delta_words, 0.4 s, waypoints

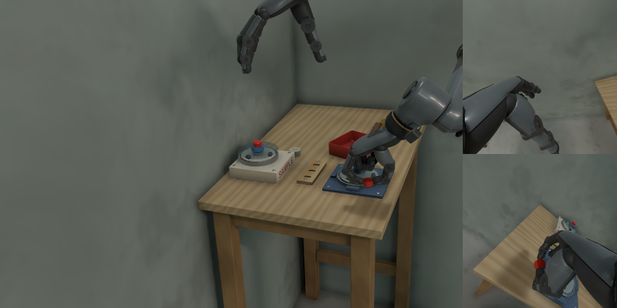R 249 560 1045, 1 100 0, -89 0 45, 7, tips 16 30 107, 25 62 109, 6 45 64, -13 42 57. L 64 217 853, 0 100 0, 100 0 0, 96, tips 17 13 122, 29 -106 123, 6 -107 125, -18 -107 121. Base. Camera 612, -4 41 91, 100 9 0

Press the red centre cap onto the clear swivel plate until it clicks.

R right 1 up 17 away 78 cw 8 close 7t502509497i499491495m500501500r500500500 L away 1 B500500499
